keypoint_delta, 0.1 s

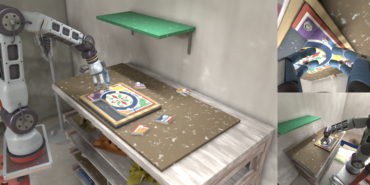R -179 623 1256, 36 93 -2, 4 1 100, 36, tips 18 -25 130, 18 26 130, -18 21 131, -18 -21 131. Base. Camera 712, 0 47 88, 100 0 0

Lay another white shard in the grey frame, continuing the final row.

R547502531512500509492500518t500501500i500501500m500504500r500497500 B500500500
